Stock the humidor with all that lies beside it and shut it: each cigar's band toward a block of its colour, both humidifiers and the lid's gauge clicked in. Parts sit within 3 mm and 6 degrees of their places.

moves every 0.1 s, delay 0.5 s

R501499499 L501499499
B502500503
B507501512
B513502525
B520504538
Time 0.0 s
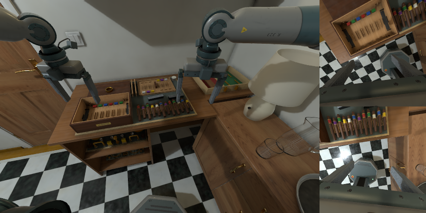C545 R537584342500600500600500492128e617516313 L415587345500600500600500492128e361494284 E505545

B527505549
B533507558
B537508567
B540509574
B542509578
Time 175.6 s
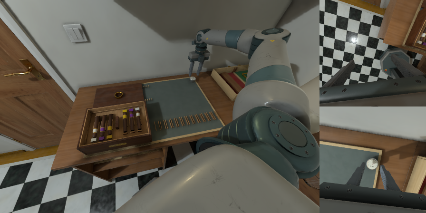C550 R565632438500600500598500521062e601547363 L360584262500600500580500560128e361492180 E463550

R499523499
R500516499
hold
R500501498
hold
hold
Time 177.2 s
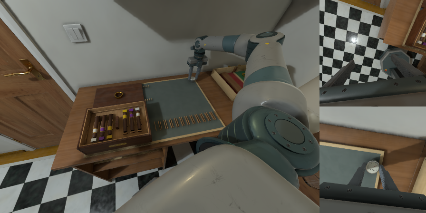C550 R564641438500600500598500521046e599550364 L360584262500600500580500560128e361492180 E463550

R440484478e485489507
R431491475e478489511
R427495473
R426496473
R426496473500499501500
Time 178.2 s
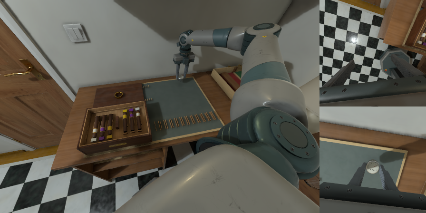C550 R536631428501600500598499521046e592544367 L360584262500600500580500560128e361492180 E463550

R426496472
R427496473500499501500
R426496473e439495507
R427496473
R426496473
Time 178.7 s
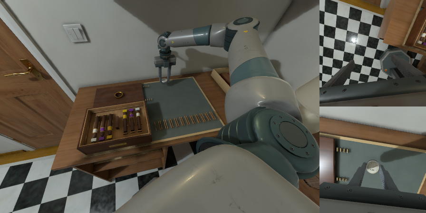C550 R505630417500600500598500521046e575541374 L360584262500600500580500560128e361492180 E463550

R427495474
R426496474
R427496474
R429497474500499500500
R436498476e435504486
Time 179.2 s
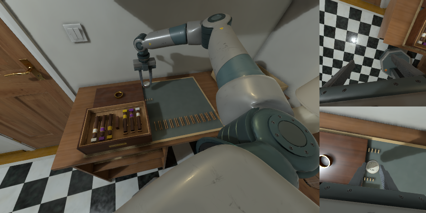C550 R474629406500600500598500522046e552539377 L361584262500600500580500560128e361492180 E463550

R452504481
R469508488
R486508494
hold
hold
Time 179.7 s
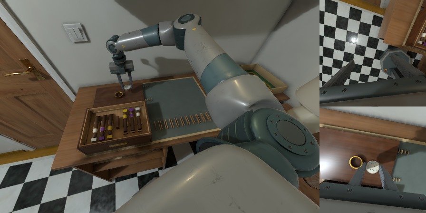C550 R444628396500600500598500522046e525540376 L361584262500600500580500560128e362492180 E463550

hold
hold
hold
hold
R502499500
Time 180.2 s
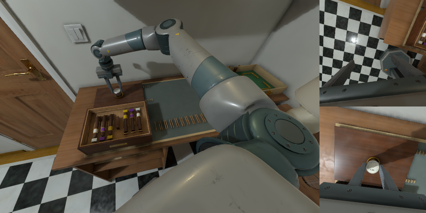C550 R430631391500600500597500523046e511543372 L361585262500600500580500560128e362492180 E463550

R504500501
hold
hold
hold
hold
R502506499
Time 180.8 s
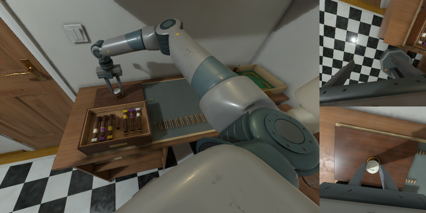C550 R430631391500600500597500523046e511543372 L361585262500600500580500560128e362492180 E463550

R502514499
R502518499
R501516500
R502511499500499500500
hold
hold
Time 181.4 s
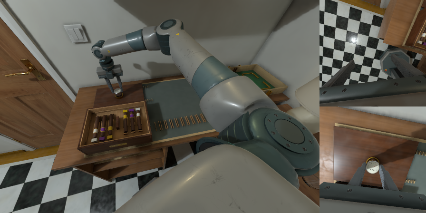C550 R431631391500600500597500523046e512543372 L361585262500600500580500560128e361492180 E463550

hold
hold
R502506499
R502510499
R502513499
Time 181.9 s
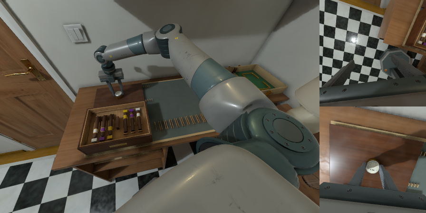C550 R431637391500600500597500523046e511546372 L361585262500600500580500560128e361492180 E463550

R502515499
R502515499
R502514499
R503510499
R503505499
R502501499
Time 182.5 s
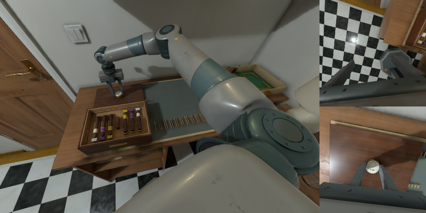C550 R430638392500600501597500524046e511547373 L361585262500600500580500560128e361492181 E463550

R502499499
hold
R502498499
hold
hold
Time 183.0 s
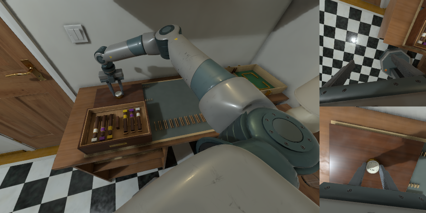C550 R430638392500600501597500524046e511547373 L360585262500600500580500560128e361492181 E463550

R502498499500500500518
hold
hold
hold
R501502500500501500500
R501507500500503500500
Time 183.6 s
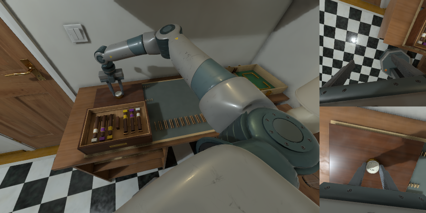C550 R431638391500600500597500524046e511547372 L361585262500600500580500560128e362492180 E463550

R501511500500504500500
R501512500
R501509500
hold
hold
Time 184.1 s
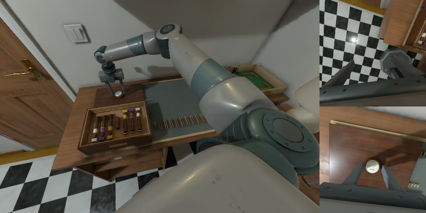C550 R431638391500600500597500523064e511547373 L361585262500600500580500560128e361492180 E463550

hold
hold
R501499499500500500460
R501499499500500500460
R501499499500500500460
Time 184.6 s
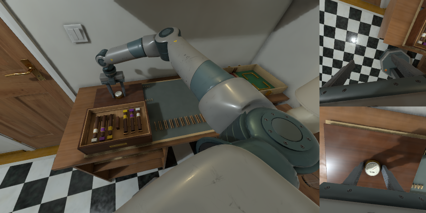C550 R431642391500600500598500520064e511549372 L361585262500600500580500560128e361492180 E463550

R502499499500500500490
R502492499500500500490
R502479499500500500490
R501460500
R500439500e503465498
R503430491
R506431476
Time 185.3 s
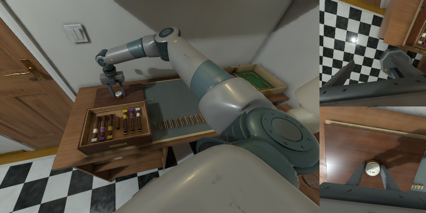C550 R431642391500600500598500520054e511549372 L361585262500600500580500560128e361492180 E463550

R511446457
R515467440
R518485429
R519494424e511486500
R519497422e504486498
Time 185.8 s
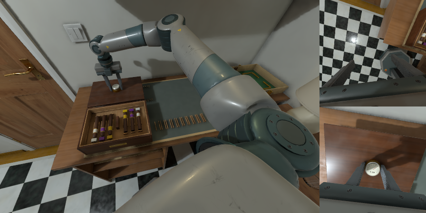C550 R431623390500600500598500520054e513539372 L361584262500600500580500560128e362492179 E463550

R519498422e500487497
R519498423e495489496
R518498424e490490495
R516502436e487494495
R511509455e487501497
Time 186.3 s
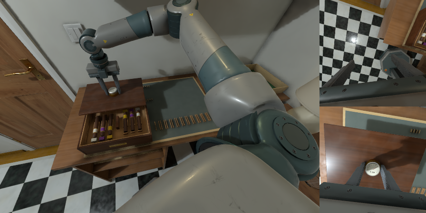C550 R437612365500600501598500520054e520528372 L361584262500600500580500560128e362492180 E463550

R507512475e492507500
R503509489e494507500
Re497504500
R501499498
hold
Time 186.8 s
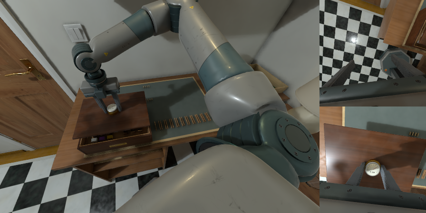C550 R444613336500600501598500520054e518522371 L361584262500600500580500560128e362492180 E463550

hold
R502502500502500500500
R502506501503500499500
R502508501503500499500
R502506500
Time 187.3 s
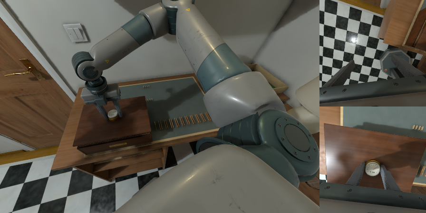C550 R445616331501600500598499520054e516524370 L361584262500600500580500560128e362492180 E463550

R501503497
R500501495
R499500496
R500501497499500501500
R500503498498500501500
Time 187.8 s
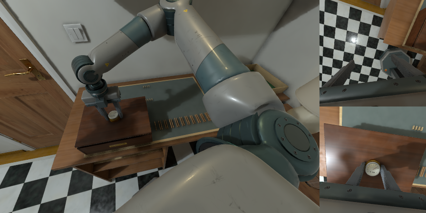C550 R445619332501600503598498520054e514524370 L361584262500600500580500560128e362492180 E463550

R501504499497500501500
R502503499
R502502500498500501500
hold
hold
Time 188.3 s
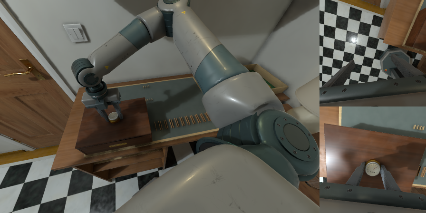C550 R444620331501600503598498520054e513525370 L361584262500600500580500560128e362492180 E463550

hold
hold
R502500500500500500526
hold
hold
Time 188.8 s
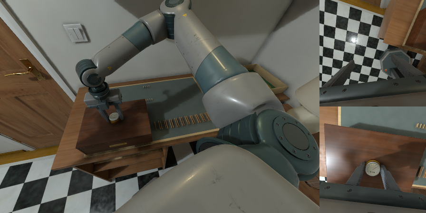C550 R444622331500600501598500520054e514527371 L361584262500600500580500560128e362492180 E463550

hold
R501494499
R501483499e502488498
R501470498e505480497
R503459495e508474496
R504452488e507471494
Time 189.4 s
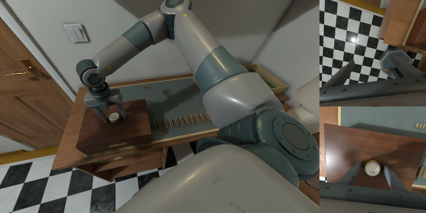C550 R445622331500600501598500520080e515528371 L361584262500600500580500560128e362492180 E463550

R506447479e504468491
R507450475e501469489
R506458476e500474490
R505471482e499483493
R504484490499500500500e501491497
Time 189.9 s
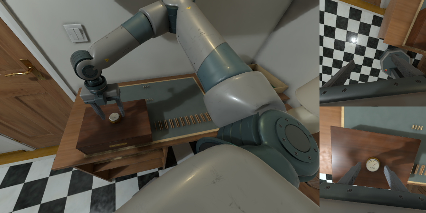C550 R445613331500600501598500520080e516522370 L361584262500600500580500560128e362492180 E463550

hold
hold
hold
hold
hold
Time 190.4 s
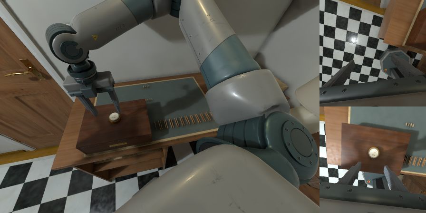C550 R446595322500600501598500520080e517510366 L361584262500600500580500560128e362492180 E463550

hold
hold
hold
hold
R501499500
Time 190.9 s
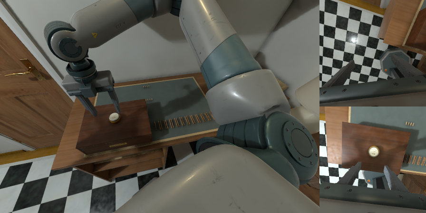C550 R447595322500600500598500520080e517509366 L361584262500600500580500560128e361492180 E463550

hold
hold
hold
hold
hold
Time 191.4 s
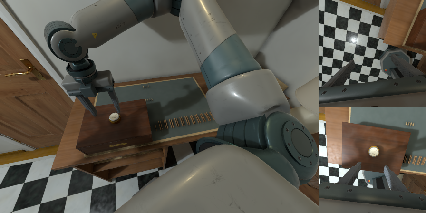C550 R447595322500600500598500520080e517509366 L361584262500600500580500560128e361492180 E463550

done
